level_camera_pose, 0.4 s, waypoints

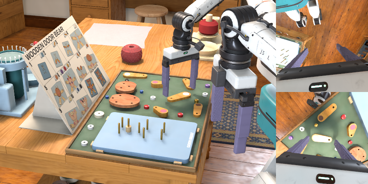R 160 753 1511, 0 100 0, -85 0 -53, 113. L 208 548 886, 0 100 0, 21 0 -98, 128. Camera 1601, 0 45 89, 100 -1 0
R540688628500600500415500447113 L552637472500600500521500402128

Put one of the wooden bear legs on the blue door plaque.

R540695628500600500415500447113
